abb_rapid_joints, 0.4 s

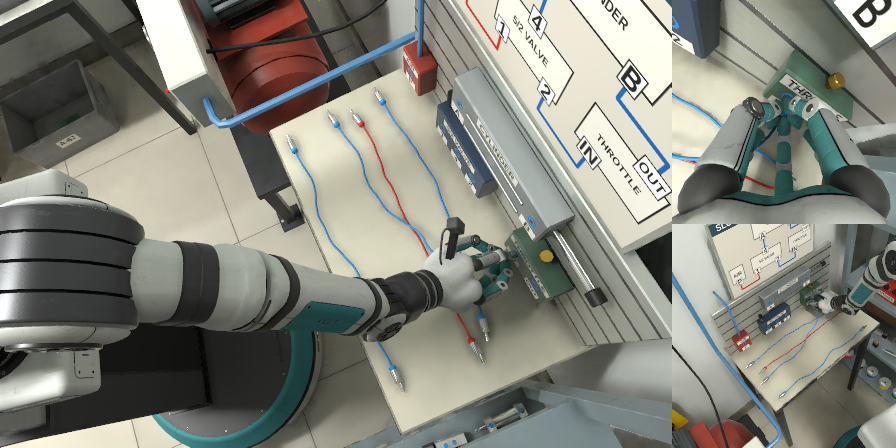R joints 10 57 100 -32 -37 123, 769 -50 97, 83 17 -53, 3 -96 -27, 8, tips 0 -12 147, 11 -4 147, 7 10 147, -7 9 147, -11 -4 147. Torso joints 780. Camera 595 -170 884, -8 31 -95, 96 -23 -16
MoveAbsJ [10.5,56.9,100.1,-31.8,-37.2,122.7], vmax, fine, tool0;
g_MoveTo 8.1;
Set_thumb [0.0,-12.0,147.0];
Set_index [11.5,-3.9,147.3];
Set_middle [7.3,9.9,147.0];
Set_ring [-7.0,9.4,146.5];
Set_little [-11.5,-3.7,146.6];
Set_torso [780.1];

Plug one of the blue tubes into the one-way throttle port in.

MoveAbsJ [10.3,57.5,98.9,-31.6,-37.8,122.6], vmax, fine, tool0;
g_MoveTo 0.0;
Set_thumb [0.0,-10.8,146.8];
Set_index [10.5,-3.7,147.0];
Set_middle [6.0,9.1,146.6];
Set_ring [-6.8,1.4,143.7];
Set_little [-1.2,3.7,140.0];
